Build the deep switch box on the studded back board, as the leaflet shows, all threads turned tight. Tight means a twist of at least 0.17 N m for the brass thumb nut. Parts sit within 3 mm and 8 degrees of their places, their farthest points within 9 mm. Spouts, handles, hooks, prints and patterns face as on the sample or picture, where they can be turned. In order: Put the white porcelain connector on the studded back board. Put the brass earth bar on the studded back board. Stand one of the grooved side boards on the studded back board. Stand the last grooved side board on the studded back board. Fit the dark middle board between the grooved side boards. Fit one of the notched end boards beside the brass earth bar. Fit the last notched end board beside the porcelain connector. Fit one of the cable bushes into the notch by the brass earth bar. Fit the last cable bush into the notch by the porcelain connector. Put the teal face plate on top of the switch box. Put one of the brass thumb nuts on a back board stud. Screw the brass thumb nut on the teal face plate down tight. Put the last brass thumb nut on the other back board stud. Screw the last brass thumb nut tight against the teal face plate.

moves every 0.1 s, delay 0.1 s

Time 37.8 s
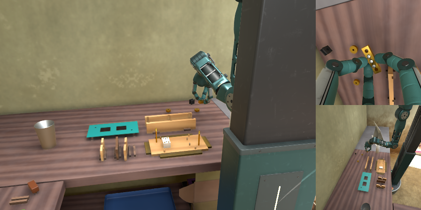C523 R549608519501596527453524415011t500489650i519511653m493504652e568575435

R468499447507471493500
R471501445505471494500
R474501445504471495500
R477503445502470495500
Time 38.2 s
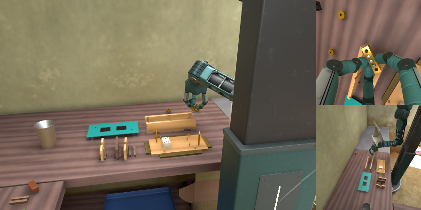C523 R536606496498593537495537407011t500489650i519511653m493504652e587572421

R480505445500470495500
R484513447497471494500
R487522448495471493500
R490531453494473492500
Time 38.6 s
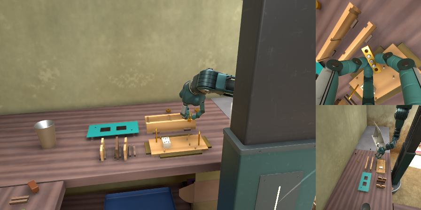C523 R528610474490593534536536414011t500489650i519511653m493504652e605566431

R493535461493477492500
R496530475491485492500
R498519487491492493500
R498509495494497495500
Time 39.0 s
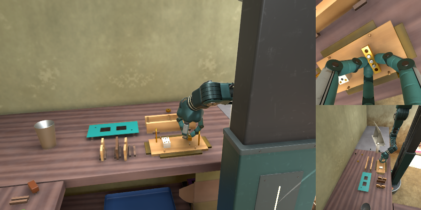C523 R526622460493597522562522425011t500489650i519511653m493504652e607565442

hold
hold
hold
R501500500501500501500
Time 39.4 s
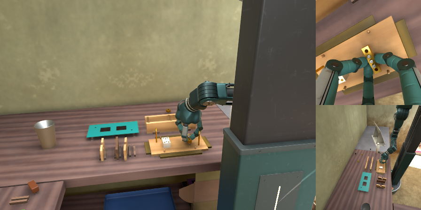C523 R526624459496598519564517425011t500489650i519511653m493504652e605566439

R502501500502501501500
R501502500502501501500
R500503500
R500505500
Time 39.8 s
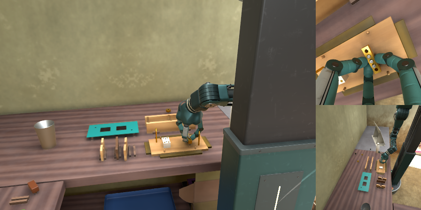C523 R526624459494598521563520425011t500489650i519511653m493504652e606566440

R500507500
R500507500
R500505500
hold
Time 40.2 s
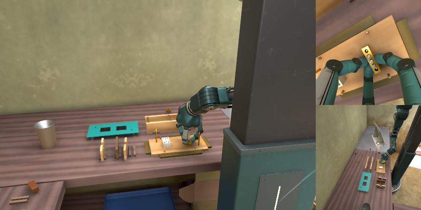C523 R526627459494598521563520425011t500489650i519511653m493504652e606566440

Ri492496497m506496497
Ri497499499m502499499
R500500500t500499500i501500500m499500500
Rt500498500i501501500m499501500
Rt500497500i502501500m498501500
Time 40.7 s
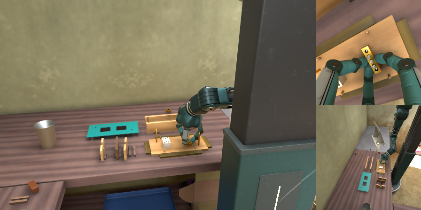C523 R526627459494598521563520425012t500489650i520511653m492505653e606566440

Rt500497500i502501500m498501500
Rt500494501i505503500m493504500
Rt500490502i507504500m485509500
R500500500t500491502i508504500m483510500
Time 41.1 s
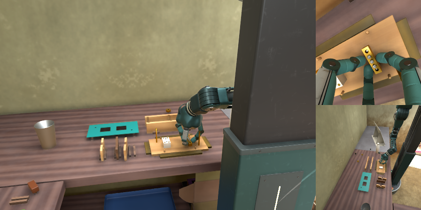C523 R526627459494598521563520425021t500484651i523513653m489507652e606566440

Rt500493501i506503499m484509499
Ri500500499m488507500
Ri497498500m491505501
Ri495497500m494503502
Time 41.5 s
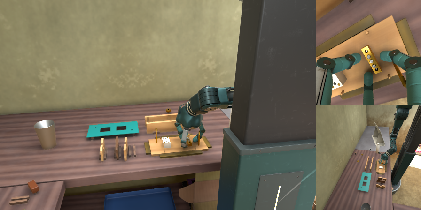C523 R526627459494598521563520425041t500475652i528516652m475514650e606566440

Ri495497501m496502503
Ri496498500
Rm498501504
R500501500t500498501i500500499m497502503
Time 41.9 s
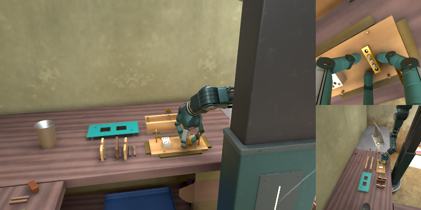C523 R526627459494598521563520425037t500475652i523513653m475515651e606566440

R500495501502500502500i501500500
R499487503503501505500
R494477510501506507500t500499500m500500501
R489472519498511506500m503498499
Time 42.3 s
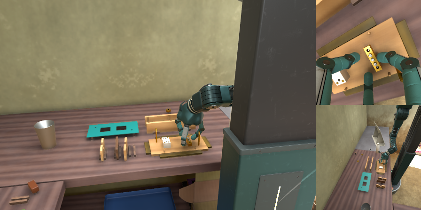C523 R526623460490597523561524425041t500473653i523514653m472516654e607565442

R484478529494516504500m504498499
R481489537492520502500
R479496543490522500500
R479499547488522498500
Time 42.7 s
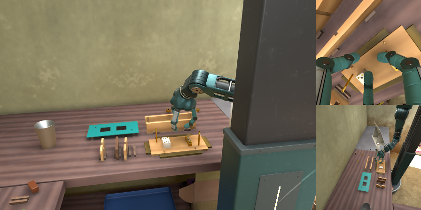C523 R519616472490598516539519410039t500473653i523514653m475514653e597569429

R483500543488520496500
R489500531490515494500
R495499517493509495500
R499499507
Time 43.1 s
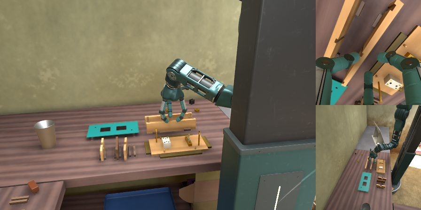C523 R512616488498600501515501401038t500473653i523514653m476514653e572575434

R500499501500501499500
hold
hold
R500504500
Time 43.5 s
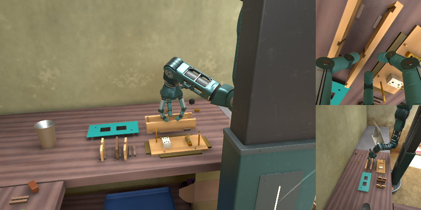C523 R513615488500600500513500401038t500473653i524514653m476514653e568575436

R500508500
R501513500
R501517499t500503500i497498500m503498500
R500515499t500505500i495497500m505497500
